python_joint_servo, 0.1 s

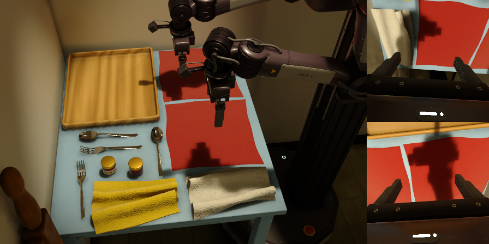R joints -8 1 -10 96 8 -89 2, 407 -176 123, 0 0 -100, 0 -100 0, 110. L joints -17 -2 -10 120 -19 -104 27, 349 138 224, 0 0 -100, 0 -100 0, 110. Torso joints 940. Base. Camera 525 891 1039, -8 -65 -75, -99 12 0
right.servo_j([-0.132, 0.020, -0.172, 1.683, 0.138, -1.548, 0.035])
right.gripper.move(0.110)
left.servo_j([-0.288, -0.031, -0.175, 2.086, -0.327, -1.819, 0.477])
left.gripper.move(0.110)
torso.move(0.940)
base.move(0.000, 0.000, 0.000)

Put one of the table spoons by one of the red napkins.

right.servo_j([-0.123, 0.018, -0.170, 1.670, 0.137, -1.549, 0.034])
left.servo_j([-0.279, -0.034, -0.173, 2.075, -0.327, -1.821, 0.474])
base.move(0.008, 0.000, 0.000)
